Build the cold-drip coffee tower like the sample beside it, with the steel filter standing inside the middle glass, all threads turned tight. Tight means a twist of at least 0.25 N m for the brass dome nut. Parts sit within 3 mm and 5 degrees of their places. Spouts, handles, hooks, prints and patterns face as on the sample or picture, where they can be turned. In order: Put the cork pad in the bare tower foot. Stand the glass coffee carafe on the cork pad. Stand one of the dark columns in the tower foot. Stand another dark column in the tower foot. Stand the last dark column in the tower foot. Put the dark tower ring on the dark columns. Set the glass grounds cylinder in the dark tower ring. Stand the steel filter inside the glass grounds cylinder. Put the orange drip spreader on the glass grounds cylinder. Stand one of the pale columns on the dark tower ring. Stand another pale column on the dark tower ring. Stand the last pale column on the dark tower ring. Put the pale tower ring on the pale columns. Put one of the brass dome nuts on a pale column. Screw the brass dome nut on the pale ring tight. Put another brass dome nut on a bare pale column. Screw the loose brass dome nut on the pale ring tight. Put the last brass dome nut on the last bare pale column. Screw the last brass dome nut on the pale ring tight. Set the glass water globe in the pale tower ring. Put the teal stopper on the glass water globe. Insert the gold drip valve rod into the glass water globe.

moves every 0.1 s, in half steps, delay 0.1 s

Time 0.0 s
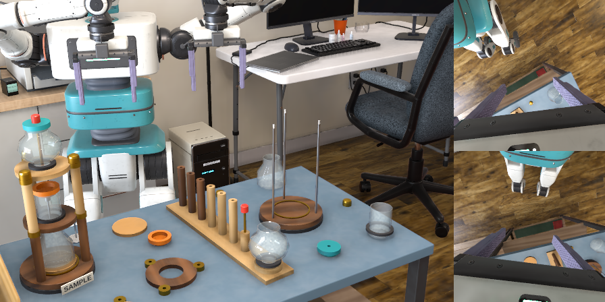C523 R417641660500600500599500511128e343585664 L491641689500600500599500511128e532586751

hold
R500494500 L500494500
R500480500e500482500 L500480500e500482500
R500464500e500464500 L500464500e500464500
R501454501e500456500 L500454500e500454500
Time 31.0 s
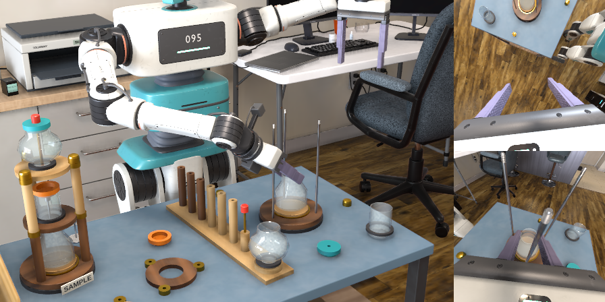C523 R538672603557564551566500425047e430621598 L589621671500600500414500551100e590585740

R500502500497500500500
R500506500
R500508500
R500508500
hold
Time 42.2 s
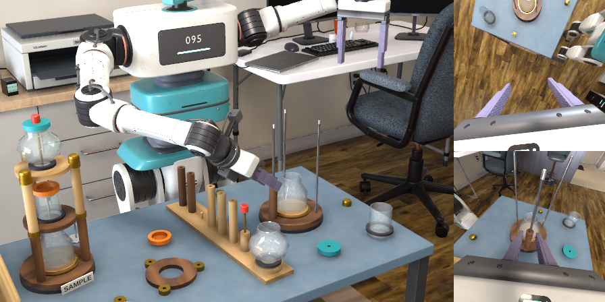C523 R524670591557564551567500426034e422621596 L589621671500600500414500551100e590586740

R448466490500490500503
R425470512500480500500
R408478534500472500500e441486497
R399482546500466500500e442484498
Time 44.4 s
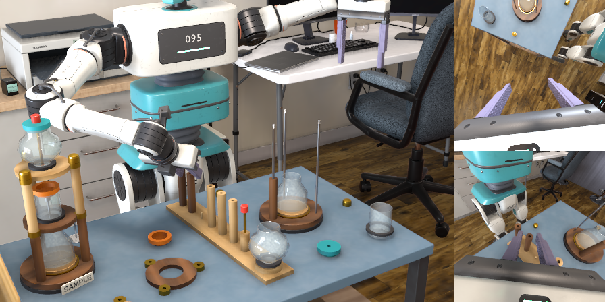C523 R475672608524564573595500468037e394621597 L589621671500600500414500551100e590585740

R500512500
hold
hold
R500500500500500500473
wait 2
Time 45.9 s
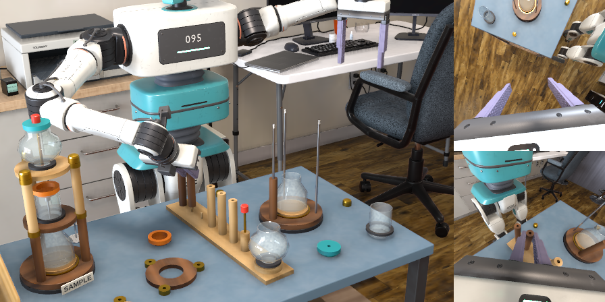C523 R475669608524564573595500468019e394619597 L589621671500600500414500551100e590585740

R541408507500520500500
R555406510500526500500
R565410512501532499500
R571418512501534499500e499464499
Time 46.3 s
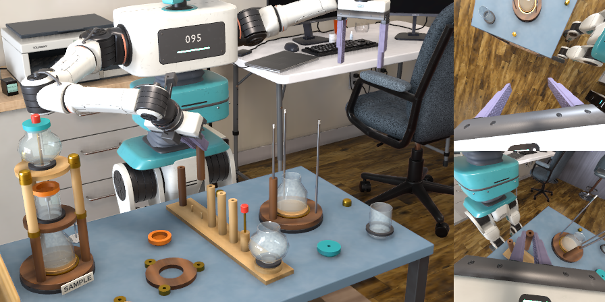C523 R483650610534565569590500456019e393613596 L589621671500600500414500551100e590585740

R573422512501536499500
R573426512501538499500
R573430512501538499500
R573434512500538500500
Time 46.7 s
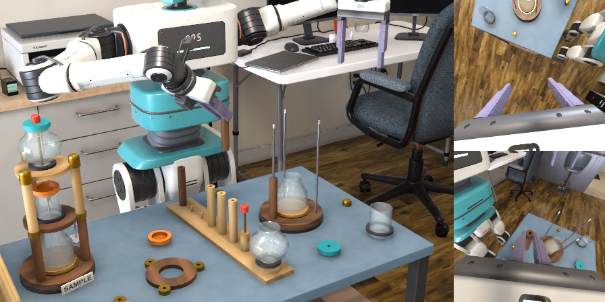C523 R499633613551564557574500433019e394605596 L589621671500600500414500551100e590585740

R573438512500538500500
R572442511501538499500
R572444511501536499500e527444504
R571448509499536499500e532438507
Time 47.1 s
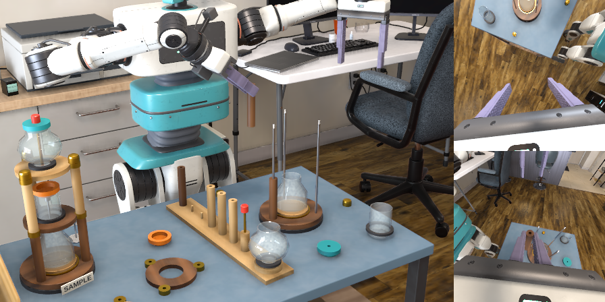C523 R516619615565564540552501415019e400596595 L589621671500600500414500551100e590585740

R569454508499538499500e535442510
R561466508501534499500e535446513
R548478506501526499500
R528496503500516500500
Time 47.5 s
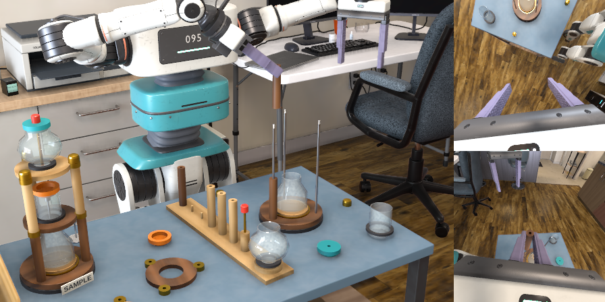C523 R531609617574564522528500404019e408582598 L589621671500600500414500551100e590585740

R511510500
R503510500500502500500
hold
hold
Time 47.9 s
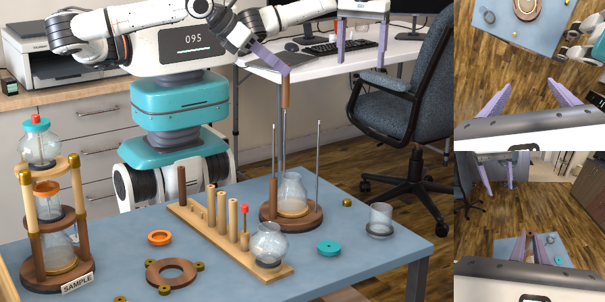C523 R535609618575564516521500402019e410579599 L589621671500600500414500551100e590585740

hold
hold
R500504500
R501508501
R501510501
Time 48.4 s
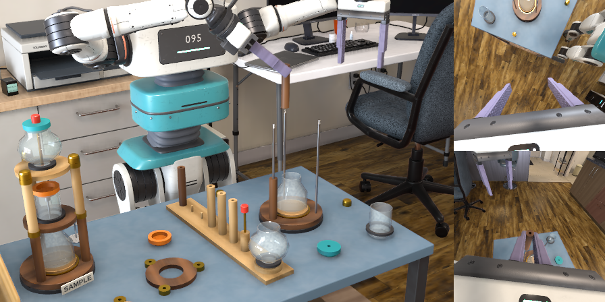C523 R535610618575564516520500402019e410579599 L589621671500600500414500551100e590585740

R500512500
R500510500
R500506500
hold
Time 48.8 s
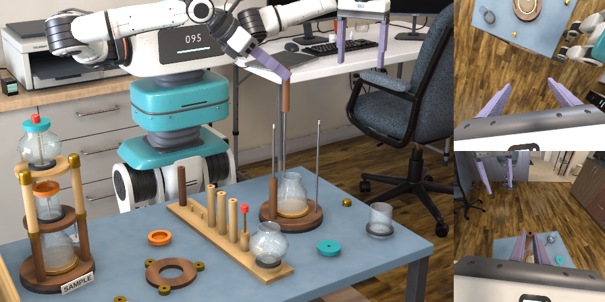C523 R535612618575564516521500402019e410580598 L589621671500600500414500551100e590585740

hold
hold
R500516500
R500534500
R499554499501500499500
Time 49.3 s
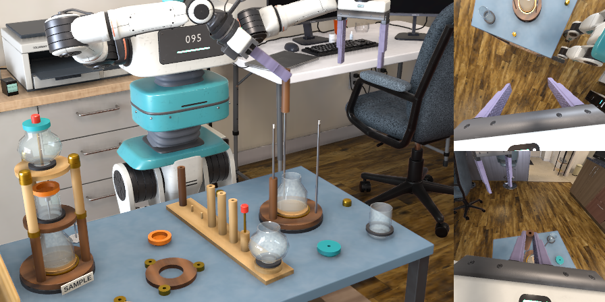C523 R535614618575564516521500402019e410581598 L589621671500600500414500551100e590585740

R499568499
R500574500
R500576500
R500576500
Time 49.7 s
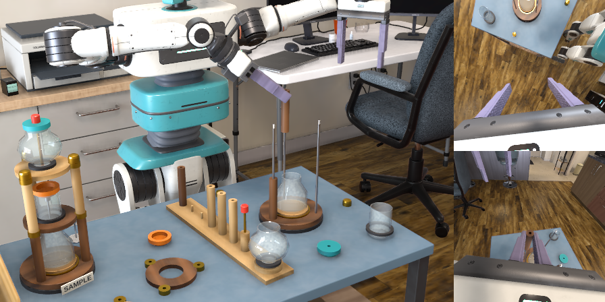C523 R535628618575564516521501402019e409587596 L589621671500600500414500551100e590585740

R500576500e500524494
R500576500
R499574501
R499574501
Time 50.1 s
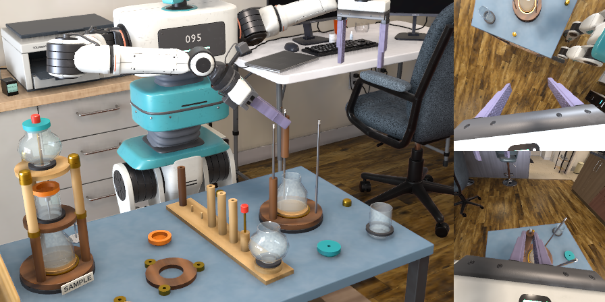C523 R535645618575564516521501402019e410593595 L589621671500600500414500551100e590585740

R500576500
R500576500
R500572500e513530499
R500560500e507522499
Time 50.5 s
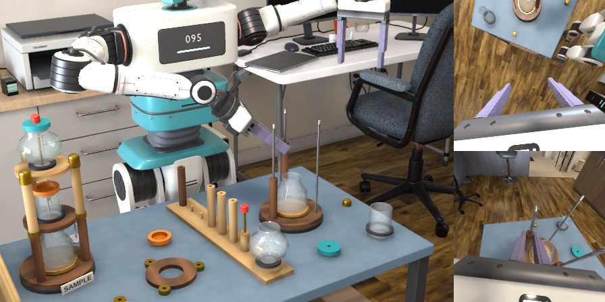C523 R535661618575564516521501402019e412602594 L589621671500600500414500551100e590585740

R500544500
R499526499
R499514499
R500506500
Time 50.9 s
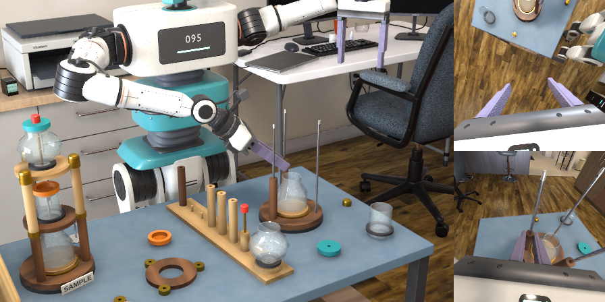C523 R535672618575564516521501402019e413606594 L589621671500600500414500551100e590585740

R500502500
hold
hold
R500500500500500500515
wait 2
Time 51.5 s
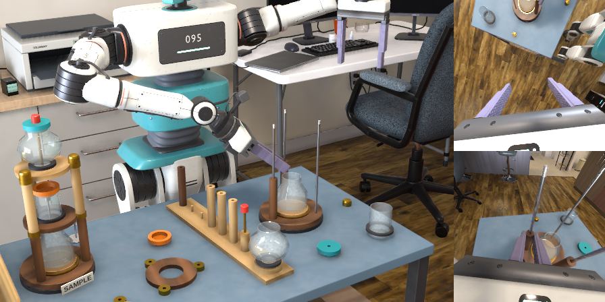C523 R535672618576564516521500402019e413607594 L589621671500600500414500551100e590585740

hold
hold
hold
R496496499 L494498497
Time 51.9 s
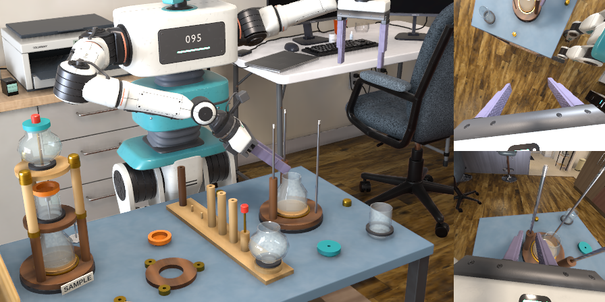C523 R535672618575564516521500402034e413607594 L589621671500600500414500551100e590585740

R484488496 L483496491499502501500
R465472493500500503500 L461498480493506504500
R445458490499500504500 L435504468489510508500
R427456485497500514500 L417510461484512510500
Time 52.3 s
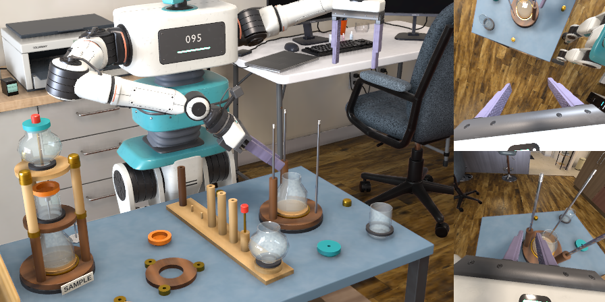C523 R529668617575565516520501402034e409604594 L583621668498600496416500554100e590585739

R415460482496500524500e443448511 L407516457483512511500
R411464481494500531540e457446514 L406520455484512513460
R411470481493498535540e467448515 L406522455484514513460
R414472481494498537540 L406522455486514514460e500498480
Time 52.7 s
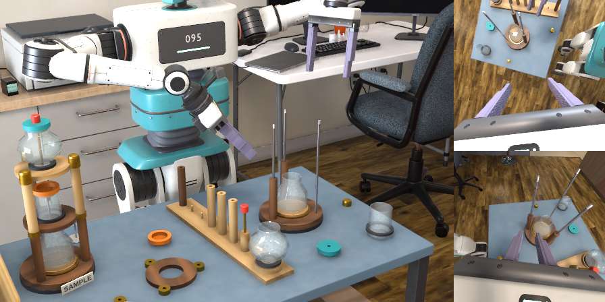C523 R510659612562578513520500402034e396594596 L563624659489598485421500561099e591585736

R414474481494500537540 L406522455484512515460e499496476
R413472479491500537540 L406524455484512515500e500498475
R410472479491500537528 L404526457484514515500
R407470479494500537500 L404526457484514515500
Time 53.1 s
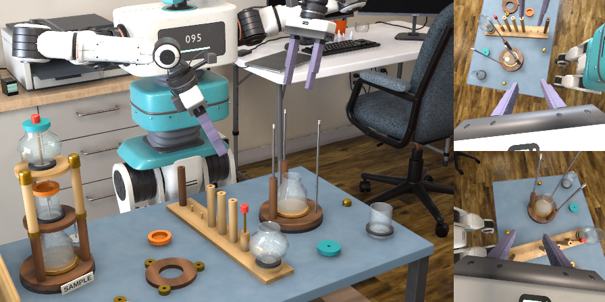C523 R491653608539592508520500402077e390585600 L542630649477594476428500569060e591584731

R403468478494500537500 L406526455486512514500
R400466475493500535500 L406528455487512515500
R397464475493500532500 L406528458486514517500e495506452
R401464476494500528500 L407530457486512517500
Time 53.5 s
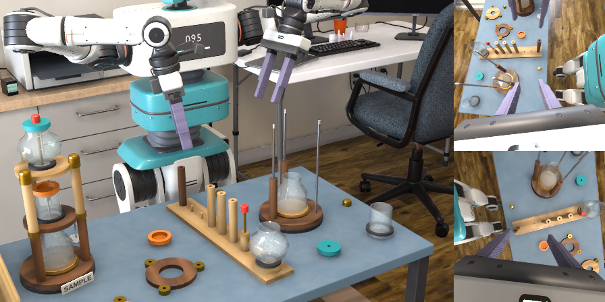C523 R470646603515599503520500402100e385579603 L521636640465589470435499576050e590585720

R408466478497500523500 L407530457487512515500
R425472481498500516500e467494518 L408532458487512515500
R449480488497500508500 L408534458487512515500
R472488494 L410536460489512517500
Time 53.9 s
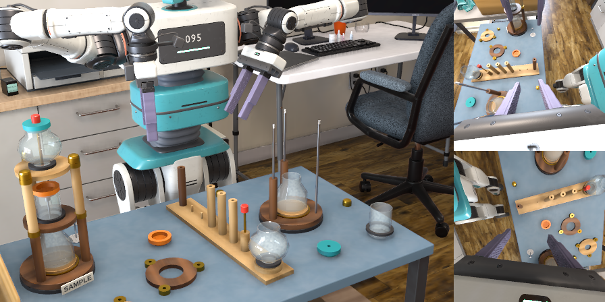C523 R452639599502600500520500402100e377578608 L500643631452581466442500582050e588588707

R490496496500500503500 L411538458489512517500
L413542460489512517500e472534435
L416546460490512515500
L423552464491510514500
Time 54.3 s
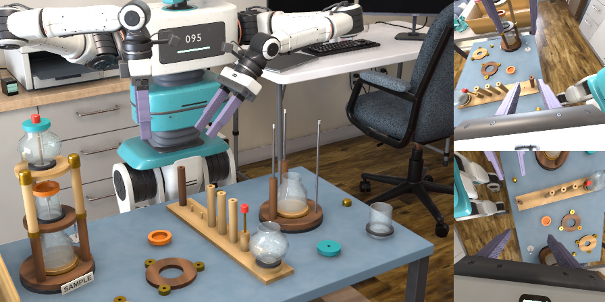C523 R449638599500600500520500402100e375578609 L481651622439572466450499587050e582594692

L434558470491508514500
L454554478493506510500
L477544488
L494528494
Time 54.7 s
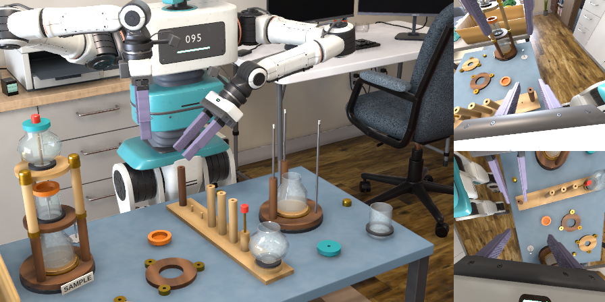C523 R449638598500600500520500402100e375578609 L468663617432565467456499590050e576605681

L501514499
hold
hold
hold
L500510500499500501500
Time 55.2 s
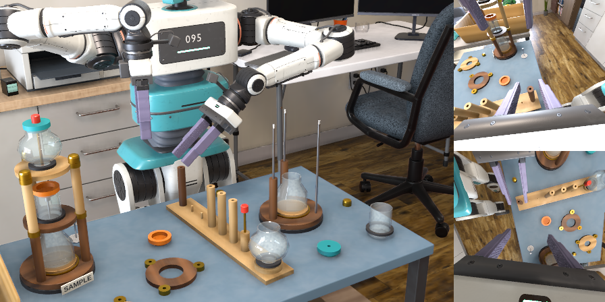C523 R449638599500600500520500402100e375578609 L468665617432565466456500590050e575607680

L501522501
L503534500
L501540499e499516499
L500534500
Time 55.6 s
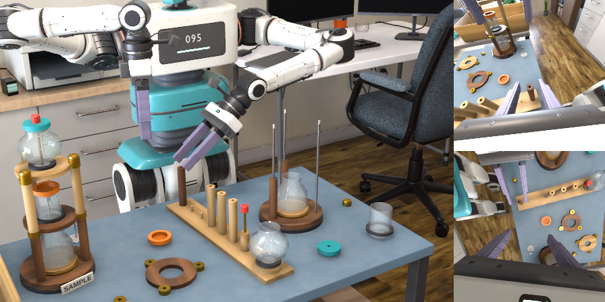C523 R449638599500600500520500402100e375578609 L468670617431564466456500590050e575610681

L499522501
L499512501
L500504500
hold
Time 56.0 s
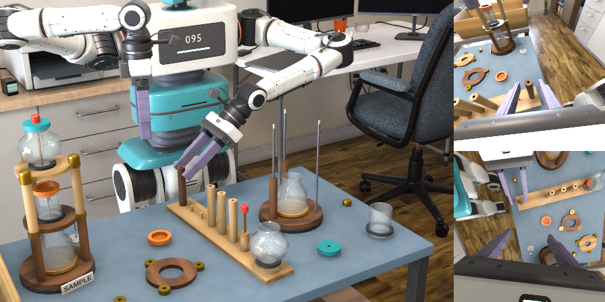C523 R449638599500600500520500402100e375578609 L468675617431564466456500590050e575613680

L501500499500500500460
hold
hold
hold
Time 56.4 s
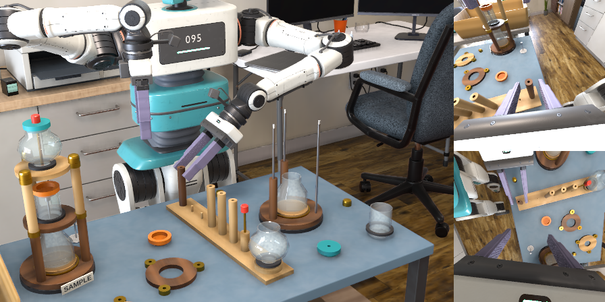C523 R449638599500600500520500402100e375578609 L468675617431564466456500590044e575613680

hold
hold
L500498500
L500486500
L500472500
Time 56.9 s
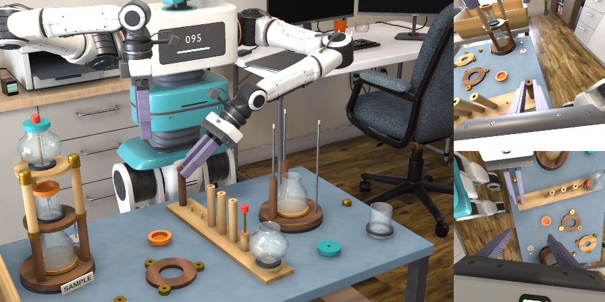C523 R449638599500600500520500402100e375578609 L468675617431564466456500590019e575613680

L503454500
L510438499
L528424495
L548416489
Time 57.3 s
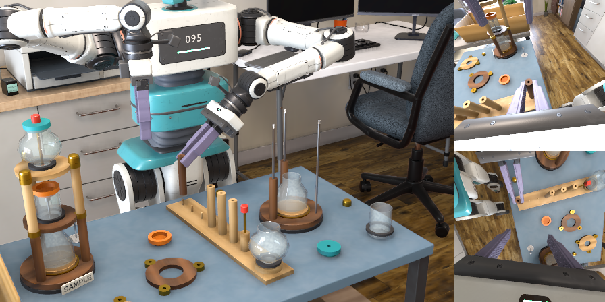C523 R449638599500600500520500402100e375578609 L469665616431564466455500590019e576608681

L564418485
L572424482
L577428481
L581432480
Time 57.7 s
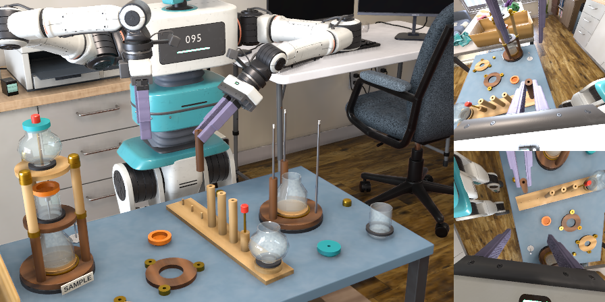C523 R449638599500600500520500402100e375578609 L482647613431564466456500590019e582603689

L584436480
L585440478e511486523
L585442478e507484516
L588444478e503482509
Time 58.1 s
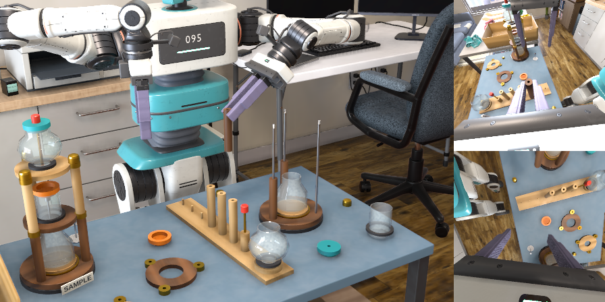C523 R449638599500600500520500402100e375578609 L501633609431564466456500590019e585601696

L588446478
L589446477
L591450478
L592452477
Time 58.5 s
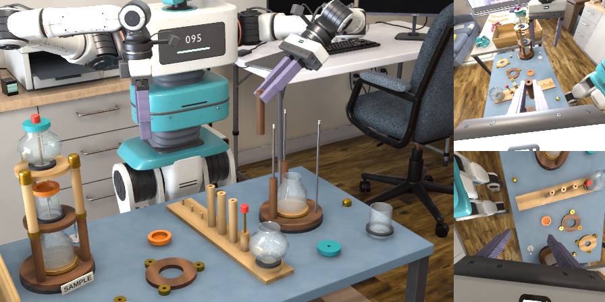C523 R449638599500600500520500402100e375578609 L520620604431564466456500590019e586597697

L592456477
L592458477
L582468478
L568482481
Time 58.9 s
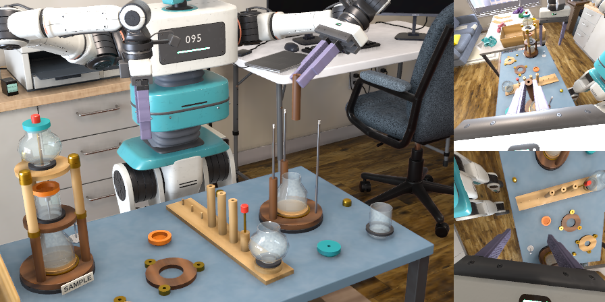C523 R449638599500600500520500402100e375578609 L541610599431564466456500590019e583593693

L543500489
L518512493
L506512497
hold
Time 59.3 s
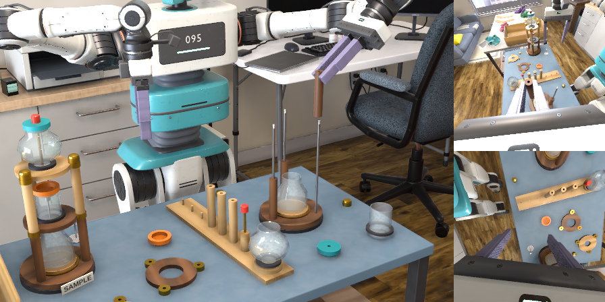C523 R449638599500600500520500402100e375578609 L551609597431564466456500590019e579592688

hold
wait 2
L503500500
L503502500
L501504499
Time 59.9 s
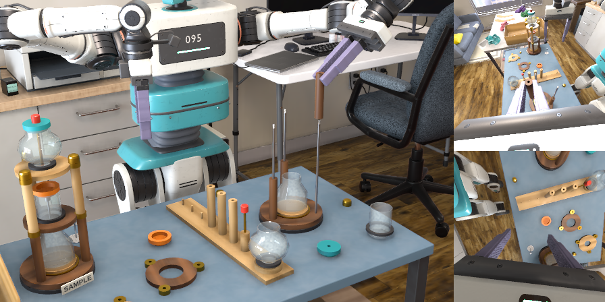C523 R449638599500600500520500402100e375578609 L551610597431564466456500590019e580592688

L500506500
L500508500
L500510500
L500510500
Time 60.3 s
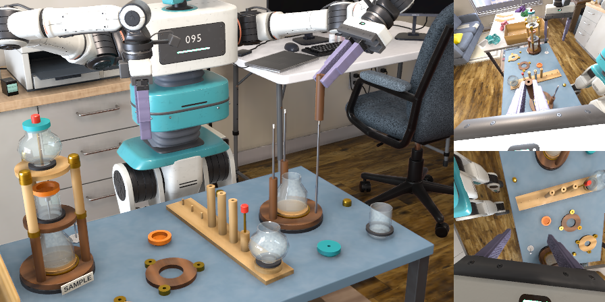C523 R449638599500600500520500402100e375578609 L552611597431564466456500590019e580593688

L500506500
hold
L500502500
hold
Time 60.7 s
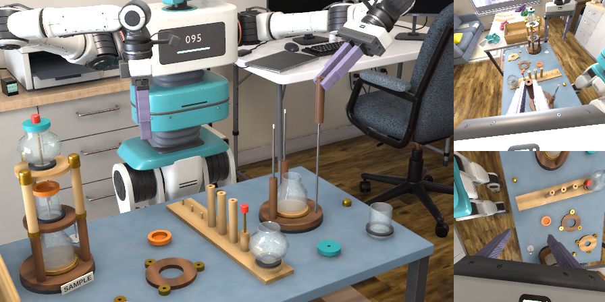C523 R449638599500600500520500402100e375578609 L552612597431564466456500590019e580593689

L500500500
L500502500
L500514500
L500532500
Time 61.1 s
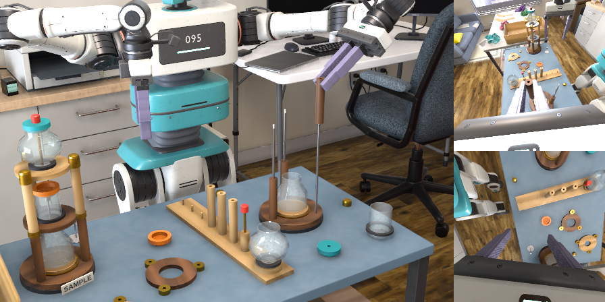C523 R449638599500600500520500402100e375578609 L552613597431564466456500590019e580594689

L500554500
L500568500
L500574500
L500576500e510530516
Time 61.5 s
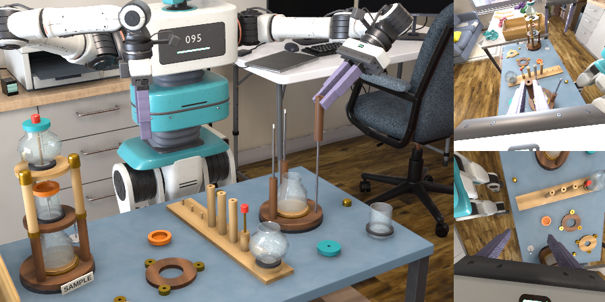C523 R449638599500600500520500402100e375578609 L552626597431564466456500590019e582599691

L501576501
L500576500
L500576500
L500576500
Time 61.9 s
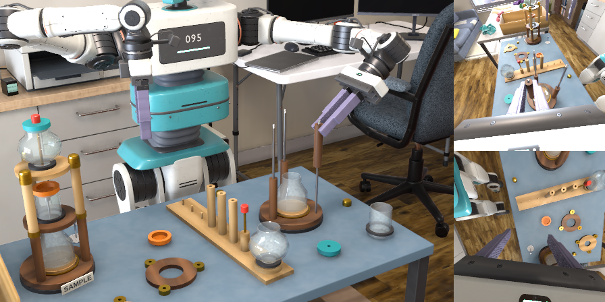C523 R449638599500600500520500402100e375578609 L551643597431564466456500590019e584607693

L500576500
L500576500
L500574500
L500572500
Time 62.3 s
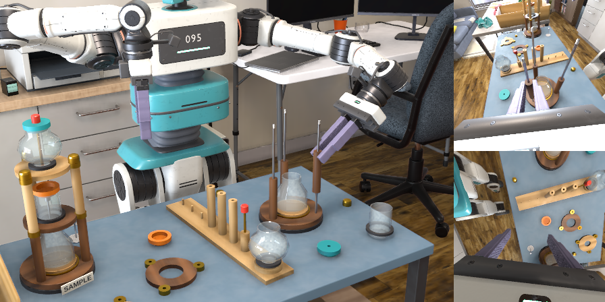C523 R449638599500600500520500402100e375578609 L551660597431564466456500590019e584615694

L500558500
L501542499
L500526500
L500514500
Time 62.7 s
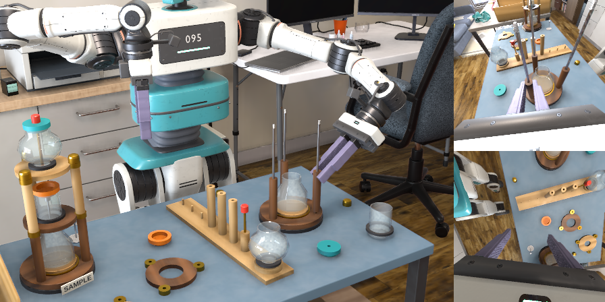C523 R449638599500600500520500402100e375578609 L552671597431564466456500590019e582621693

L501506501
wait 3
L500500500500500500515
hold
hold
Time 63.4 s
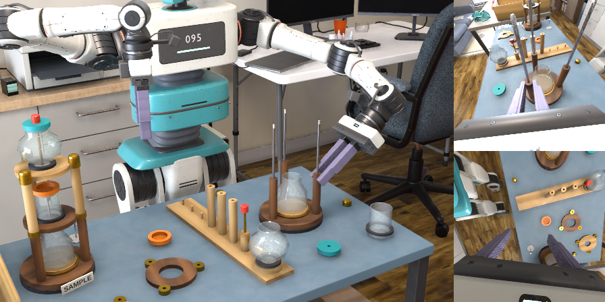C523 R449638599500600500520500402100e375578608 L552672597431564466456500590019e582622693

hold
hold
hold
R501500496500502500500 L504496501
R504498484500506500500 L514486506
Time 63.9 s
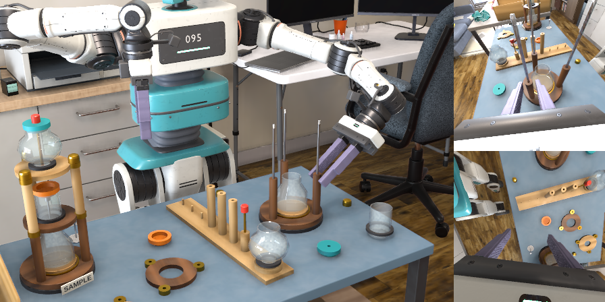C523 R449638599500600500520500402100e375578608 L552672597431564466456500590034e582622693

R509506466500514500500 L530474516501500499500
R515522444500524500500 L542462529501500496500
R522536428500532500525 L549456544506500489500
R525546420500536500500e537506481 L547458563510500479500e528448548
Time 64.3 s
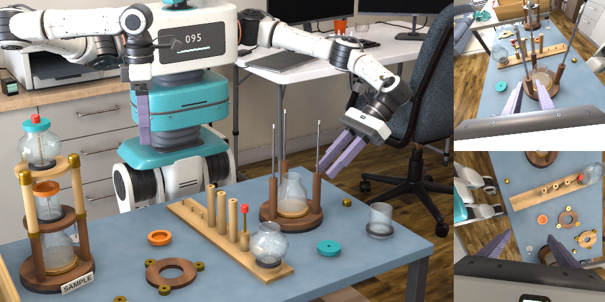C523 R451640591500600500510500400100e378579607 L558667600432565466455500590034e584619696

R525552417499536499500e541508479 L543464575514502472540
R522556417497536500500e544514479 L539470580517502469540
R523562418497536500500 L536474580517500469540
R525564417499534499500 L535474581517500469540
